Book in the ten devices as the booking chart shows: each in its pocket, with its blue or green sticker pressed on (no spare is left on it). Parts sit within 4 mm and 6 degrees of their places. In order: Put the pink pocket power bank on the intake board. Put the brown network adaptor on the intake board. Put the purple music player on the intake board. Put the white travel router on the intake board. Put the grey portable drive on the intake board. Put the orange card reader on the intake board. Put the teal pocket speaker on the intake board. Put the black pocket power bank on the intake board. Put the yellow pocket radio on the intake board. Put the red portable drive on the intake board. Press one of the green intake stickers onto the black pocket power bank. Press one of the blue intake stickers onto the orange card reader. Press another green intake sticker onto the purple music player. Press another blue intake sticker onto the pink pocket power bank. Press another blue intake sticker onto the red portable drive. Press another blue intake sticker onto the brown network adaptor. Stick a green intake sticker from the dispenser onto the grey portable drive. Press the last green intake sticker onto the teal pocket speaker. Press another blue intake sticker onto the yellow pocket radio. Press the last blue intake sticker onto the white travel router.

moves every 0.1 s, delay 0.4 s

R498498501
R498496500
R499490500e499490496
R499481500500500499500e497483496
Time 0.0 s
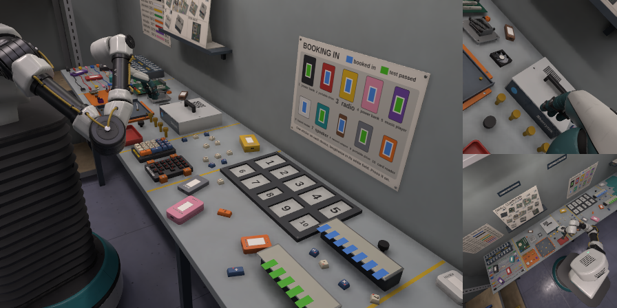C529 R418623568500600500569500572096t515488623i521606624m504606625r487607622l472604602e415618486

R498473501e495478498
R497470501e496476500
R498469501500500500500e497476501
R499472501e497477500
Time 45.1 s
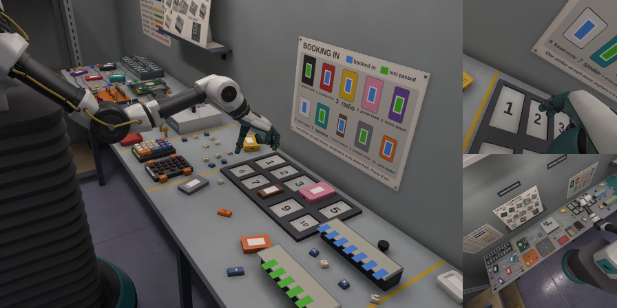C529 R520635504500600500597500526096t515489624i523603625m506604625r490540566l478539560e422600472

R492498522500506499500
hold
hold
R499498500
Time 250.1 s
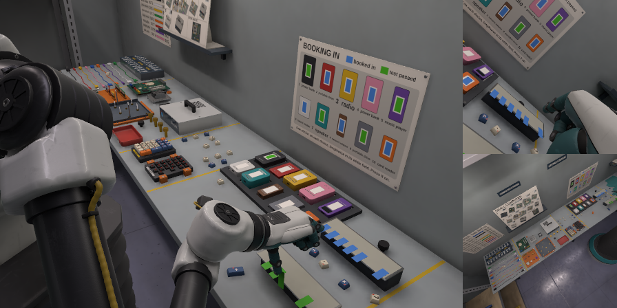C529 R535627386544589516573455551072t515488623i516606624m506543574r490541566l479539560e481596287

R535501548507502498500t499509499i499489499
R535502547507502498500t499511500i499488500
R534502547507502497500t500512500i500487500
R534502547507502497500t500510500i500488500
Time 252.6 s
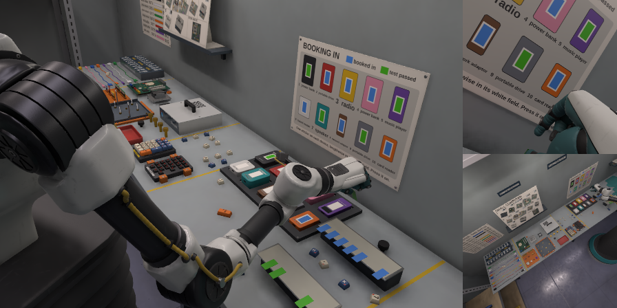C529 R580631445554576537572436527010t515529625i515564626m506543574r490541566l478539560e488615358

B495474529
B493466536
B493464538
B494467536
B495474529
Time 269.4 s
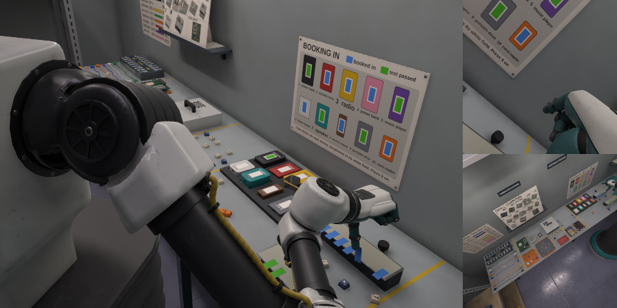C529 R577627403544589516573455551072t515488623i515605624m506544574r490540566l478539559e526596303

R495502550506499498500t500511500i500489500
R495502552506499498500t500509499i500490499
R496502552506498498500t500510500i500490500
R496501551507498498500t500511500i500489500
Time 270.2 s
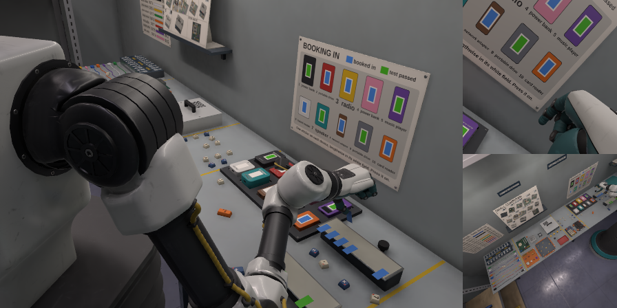C529 R575629431546585527571447547039t515509625i515582625m506544574r490540566l478539559e507617332

R495502550507498499500i500497500
R496503550507498498500t500503499i500494499m500500499r500500499l501500499
R496507546507499498500t500504500i500497500m499500500r499500500l501500500
R497515533505499499500t500503499i500497499
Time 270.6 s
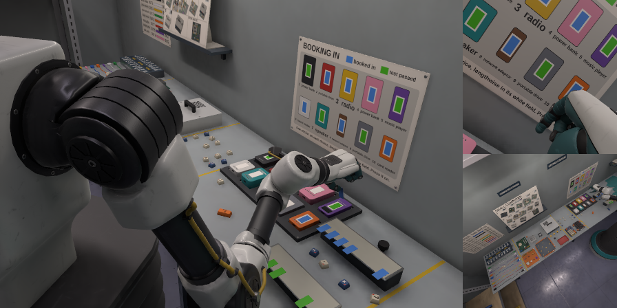C529 R574630452547581535569441543019t515521625i515567626m506544574r490540566l478539559e500619352

R497522518503499500500t500504499i500497499m500500498r500500498l500500498
R497518504t500502500i500501500m501500500r500500501l500500501
R495509497501500500500m500500501r500500501l500500501
R491503494
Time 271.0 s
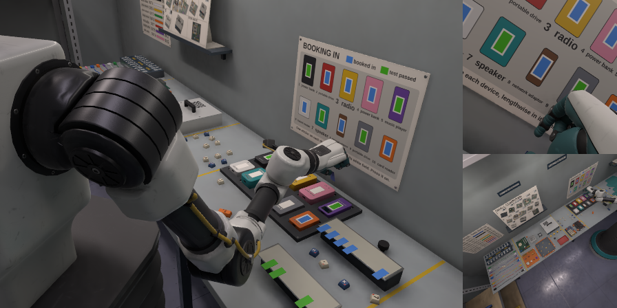C529 R572632472548577543567436538011t515527624i515563625m506543574r490540566l479539559e498614369

R487502492
R486502492499500502500
R489501493497500505500
R492502494494500510500
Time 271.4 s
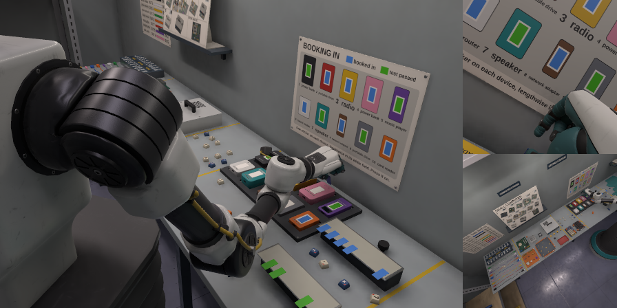C529 R571639474548576545567436538009t515530624i515563625m506543574r490540566l479539560e499613372

R494502496492500515500
R495502498490500519500
R497503499489500519500
R498504500489500519500
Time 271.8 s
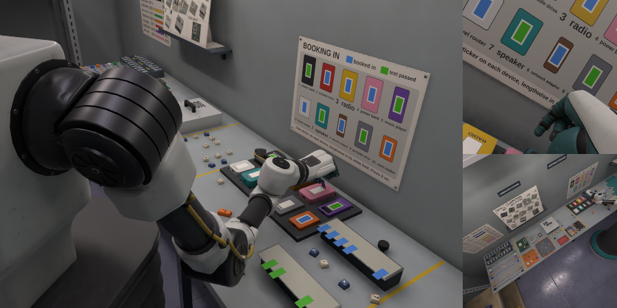C529 R566640472544579543570440539009t515530624i516564625m506544575r490540566l479539560e495615369

R499503500489500519500
R499502500489500519500
R499502499489500519500
R500503500490500519500
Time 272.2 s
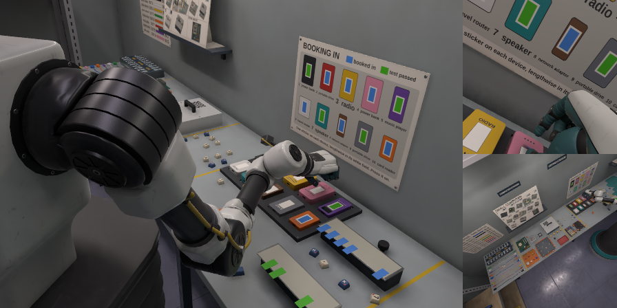C529 R565643470523592531581464546009t515530624i516564625m506544575r490540566l479539560e494613373

R500502500490500518500
R500500500493500512500
hold
hold
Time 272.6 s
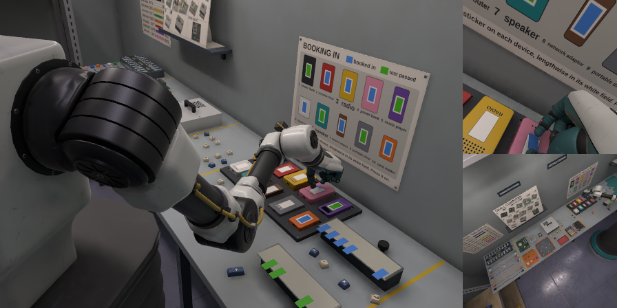C529 R564645470498599516587494549009t515530624i516564625m506544575r490540566l479539560e500607381

hold
hold
hold
R499498498
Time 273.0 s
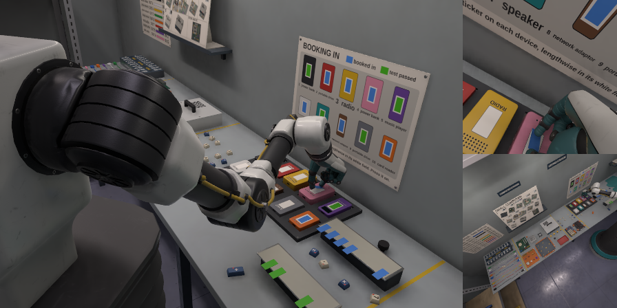C529 R563646470484598508587510549009t515530624i516564625m506544575r490540566l479539560e505600387

hold
hold
hold
hold
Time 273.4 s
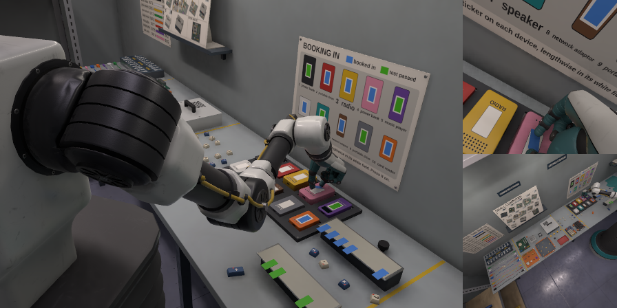C529 R563646470484598509587510549009t515530624i516564625m506544575r490540566l479539560e505601386

hold
hold
hold
hold
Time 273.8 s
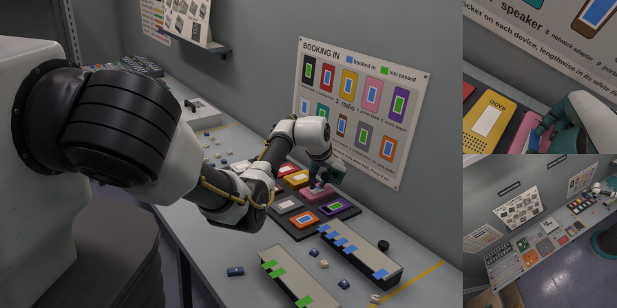C529 R563646470484598509587510549009t515530624i515564625m506544575r490540566l479539560e505601386

hold
hold
hold
hold
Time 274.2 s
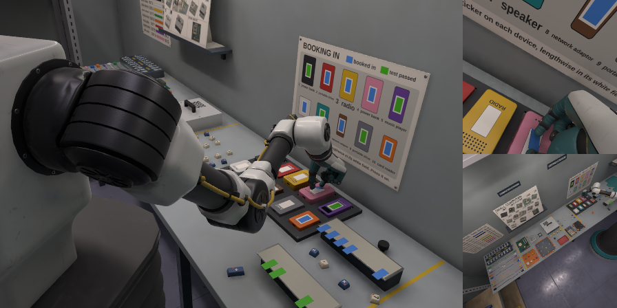C529 R563646470484598509587510549009t515530624i515564625m506544575r490540566l479539560e505601386

R498501499
R498503499500500501500
R498504499498500505500
R500502500495500509500
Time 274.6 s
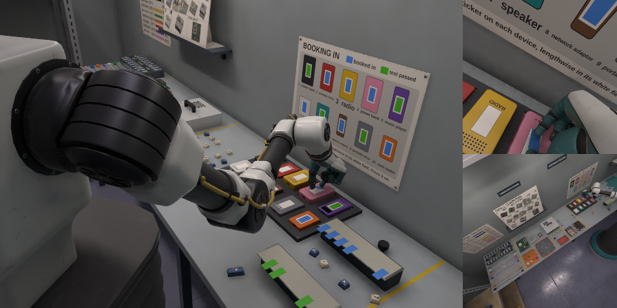C529 R563646470484598509587510549009t515530624i516564625m506544575r490540566l479539560e505601386

R500504500493500512500
R500503500493500513500
R498505499495500509500i499502501
Ri499503501
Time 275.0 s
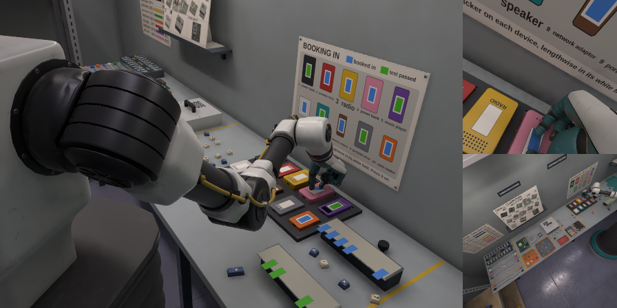C529 R563647470481598507586514549009t515529624i516563625m506544575r490540566l479539560e505600387

R495499496i499504501
R493493495i499505501
R491492493i499504501
R490495493
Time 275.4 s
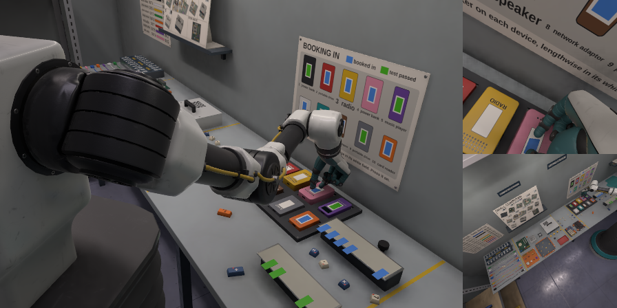C529 R564647470468595501584528547008t515530624i516561625m506544575r490540566l479539560e510591393

R492504494i500499500
R496509497
R498507499
R497505499
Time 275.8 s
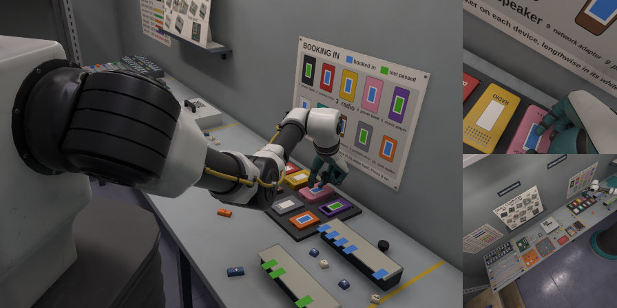C529 R562645468468595500584529547010t515530624i515565626m506544575r490540566l479539560e509593392

R496498499
R496491499499500500500
R497486500500499493500i500502500
R499481501502498485500
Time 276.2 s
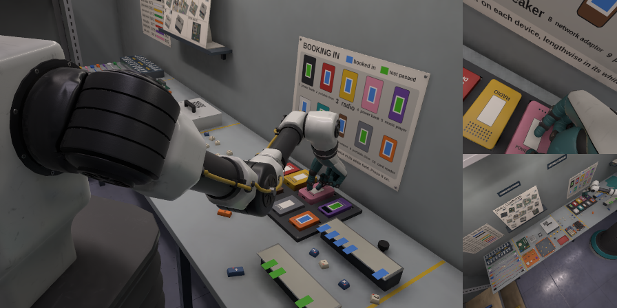C529 R561647468468595500584528547008t515530624i516562625m506544575r490540566l479539560e508595390

R498481501503497481500
R498481501503497480500
R498483502502498480500
R499485502502498482500
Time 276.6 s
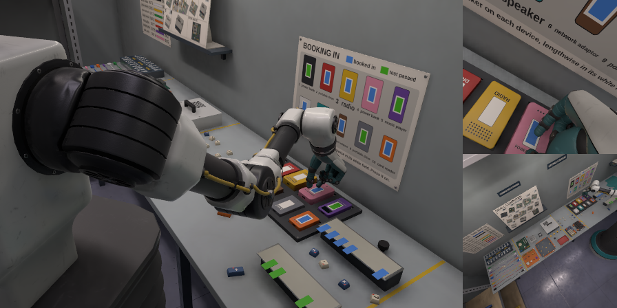C529 R561644468474596500585523548009t515530624i515564625m506544575r490540566l479539560e507596390

R499490501502498488500
hold
R499498499500500499500
hold
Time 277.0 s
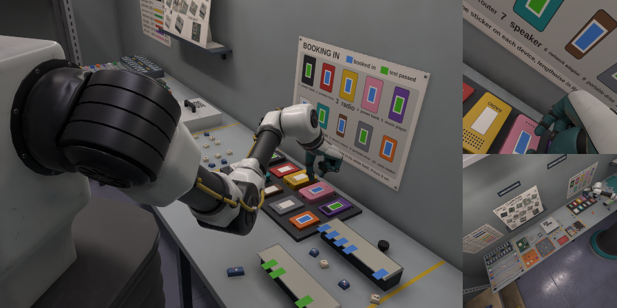C529 R562637469500600503586498551009t515530624i516564625m506544575r490540566l479539560e500603387

hold
hold
hold
Rt499495501i499504501
Rt500486502i499519502
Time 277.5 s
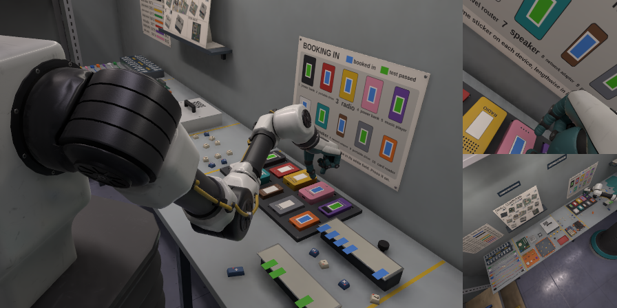C529 R562636469507600505585491552009t515530624i516564625m506544575r490540566l479539560e498604385

Rt500472502i499531501
Rt501468499i499532498
Rt500472496i501517498
Ri501510498
Ri501505499
Ri500505498
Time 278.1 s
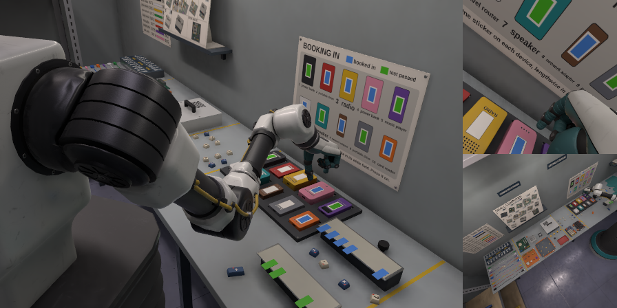C529 R562636469507600505585491552032t515516627i515582627m506544575r490540566l479539560e498604385

hold
hold
Ri500503499
hold
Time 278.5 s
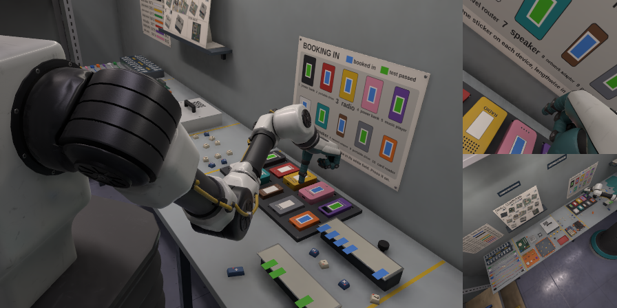C529 R562636469507600505585491552070t515489623i515603625m506544575r490540566l479539560e498604385

hold
hold
hold
hold
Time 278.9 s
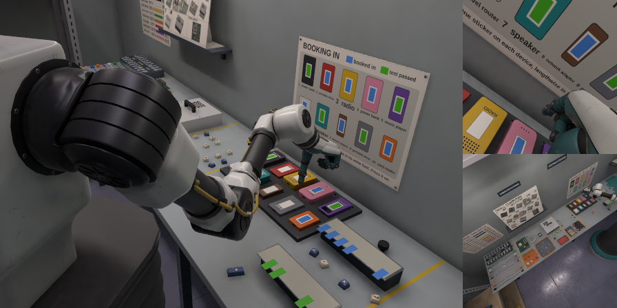C529 R562636469507600505585491552070t515488623i515602625m506544575r490540566l479539560e498604385

R499498483501500497500t500510502i500495501
R500498465502500494500t500516500i500488501
R500499448502500491500t500516497i500488501
R501498442503499490500t500512492i500492499
R500500439503499490500t501513484i500492489
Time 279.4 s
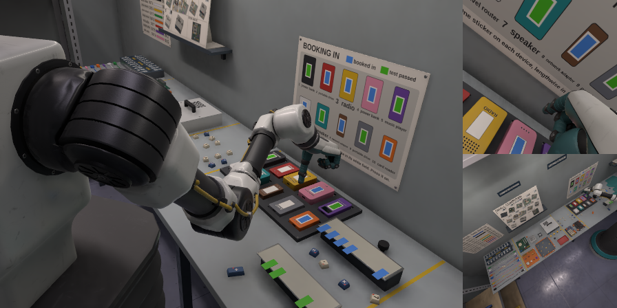C529 R562636469508600505585491552071t515488623i515604624m506544575r490540566l479539560e498604385

R501500438502499490500t501511486i500490484
R501499439502500490500t501510491i501490484
R500499439503500490500t500503497i501491491
R500499439503500490500t500503499i500496497
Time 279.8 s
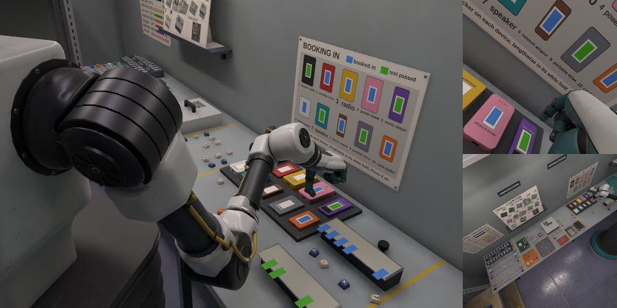C529 R563636449519598509583479552044t515508619i515589625m506544575r490540566l479539560e497615367

R500500440502499489500i500497499
R500499448502499491500t500502499i500498499m500500499r500500499l500500499
R500500458502500493500t500502499m500500497r500500497l500500498
R500499476501500496500t500499500m500500499r500500499l501500500
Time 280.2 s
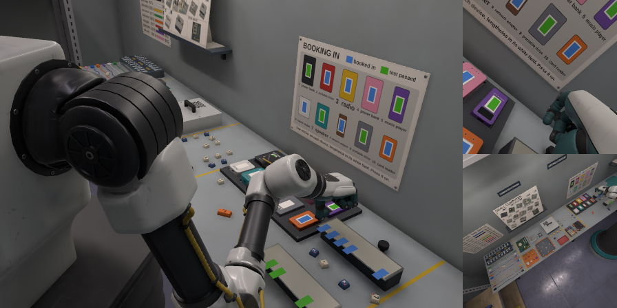C529 R565636424533594513579466551026t516519607i516576608m506544575r490540566l479539560e499620338

Rt500501500i500498500m500500498r500500499l501500499
Rt500499500i500499500m500500501r500500501l500500501
Ri500501500m500500502r500500501
hold
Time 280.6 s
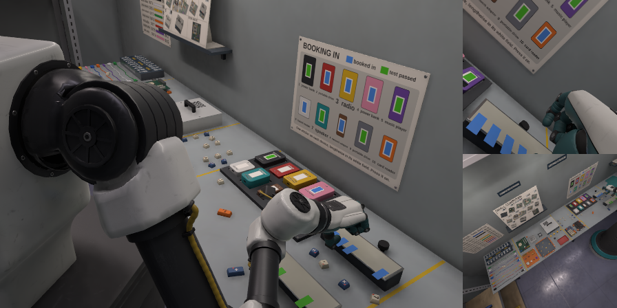C529 R566636405543589516574455550023t516521606i517573607m506544573r490540565l478539559e506613309

hold
hold
R499500501
hold
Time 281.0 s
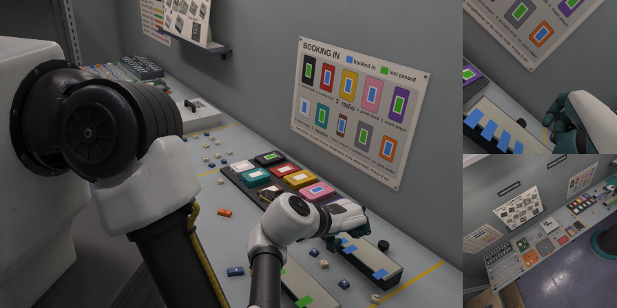C529 R566636404544589516573455551023t516520606i517573607m506544574r490540565l478539559e507611306

hold
hold
R501508502
R502517503
R502522504
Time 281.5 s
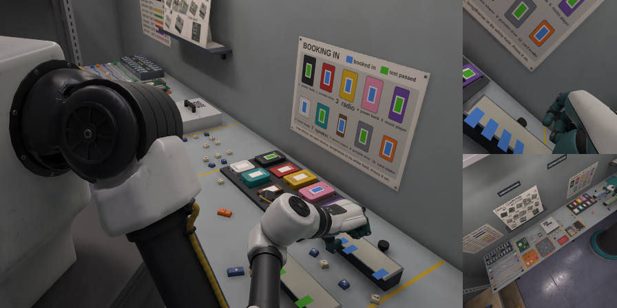C529 R566636404544589516574455551024t516520606i517574607m506544575r490540566l478539559e507611306

R502521504
R503519503
R503515503
R506510504
